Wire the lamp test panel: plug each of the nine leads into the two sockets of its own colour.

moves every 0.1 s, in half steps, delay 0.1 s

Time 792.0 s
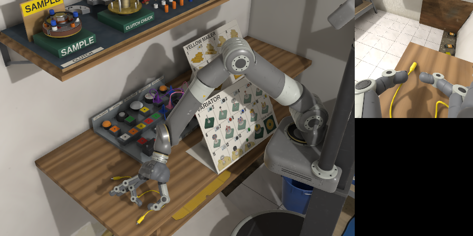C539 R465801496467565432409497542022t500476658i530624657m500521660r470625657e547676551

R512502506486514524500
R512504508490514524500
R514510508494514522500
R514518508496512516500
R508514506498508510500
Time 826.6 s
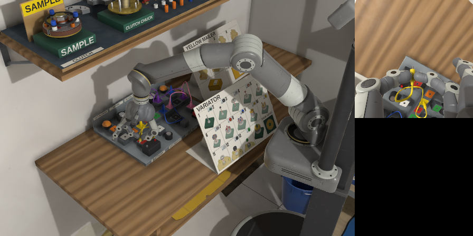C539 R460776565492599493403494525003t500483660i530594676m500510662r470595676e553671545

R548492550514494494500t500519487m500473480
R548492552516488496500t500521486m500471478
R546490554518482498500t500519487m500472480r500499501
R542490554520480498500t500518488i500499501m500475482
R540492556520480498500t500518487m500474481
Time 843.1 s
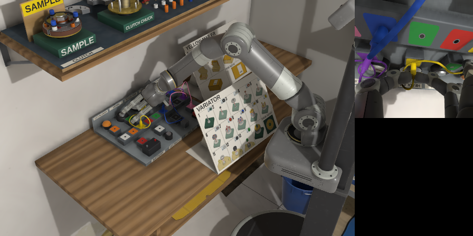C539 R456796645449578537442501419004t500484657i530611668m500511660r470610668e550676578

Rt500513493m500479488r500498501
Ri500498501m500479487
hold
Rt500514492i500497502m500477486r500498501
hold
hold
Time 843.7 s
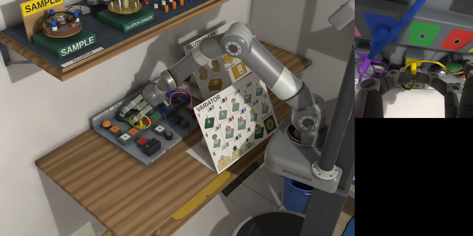C539 R456797645449578536442500418003t500484657i530610668m500511659r470607670e551676578

Rt500515491i500496502m500476484r500498501
hold
Rt500516491i500495503m500474484r500498502
hold
Rt500517490i500495503m500473482r500498501
hold
Rt500518489i500494503m500472481r500498501
hold
Ri500494504m500471480r500498501
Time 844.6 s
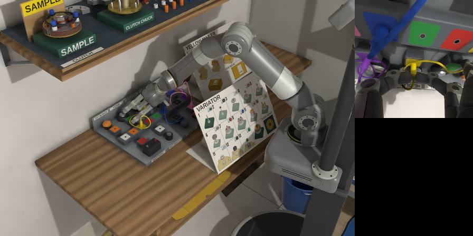C539 R456797644449578536443500418003t500485657i530608669m500511660r470603672e551676579

hold
Rt500519488m500470479r500498501
Ri500493504m500469478r500499501
hold
Rt500520487m500468477r500498501
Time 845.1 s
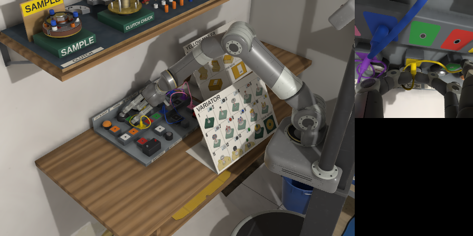C539 R456797644449578535443500418003t500485657i530607670m500511660r470601673e551676579

hold
Rt500521486i500492504m500468475r500498501
hold
Rt500522485i500492505m500467474r500498501
hold
Rt500523485m500466473r500498501
Rt500523484m500465472r500498501
hold
Rt500524484i500493504m500464471r500498501
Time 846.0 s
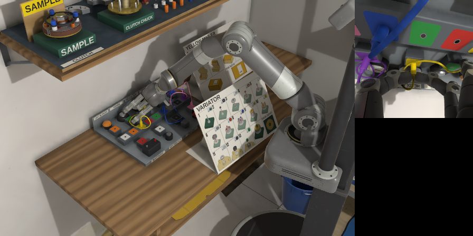C539 R456797644449578535443500418003t500485657i530606671m500511660r470596676e551676580

hold
hold
hold
hold
hold
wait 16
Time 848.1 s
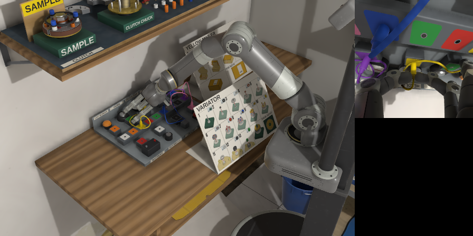C539 R456797644449578535443500418003t500485657i530606671m500511660r470596676e551676579

hold
hold
hold
hold
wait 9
R500526498
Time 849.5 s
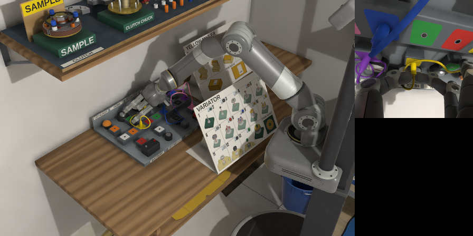C539 R456797644449578535443500418003t500485657i530606671m500511660r470596676e551676579

R500528498
R502530498
R502532498
R502534498
R502536498
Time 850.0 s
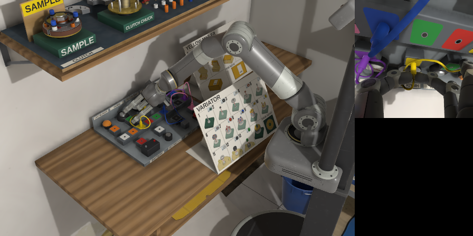C539 R456797644449578535443500418001t500485657i530606671m500510659r470596676e551676580

hold
R502536498
hold
hold
hold
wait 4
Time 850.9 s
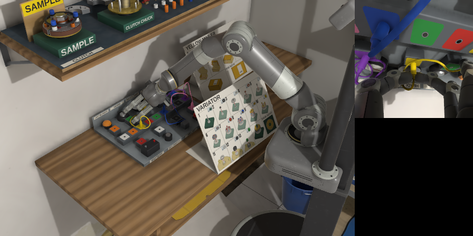C539 R456797644448578535443500418001t500486657i530606671m500510659r470596676e551676580

hold
hold
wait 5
R502536500
hold
hold
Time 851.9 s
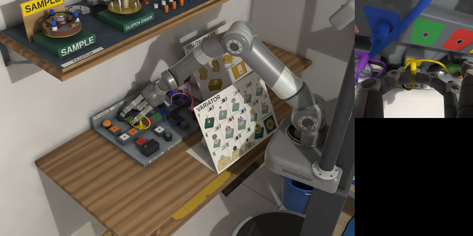C539 R456797644448578535443500418001t500486657i530606671m500510658r470596676e551676580

hold
hold
hold
hold
hold
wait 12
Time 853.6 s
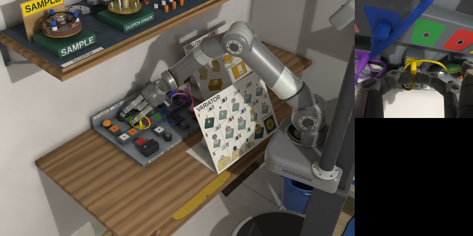C539 R456797644449578535443500418001t500486656i530606671m500510658r470596676e551676580

hold
Rt500520489m500469479r500499500
hold
hold
hold
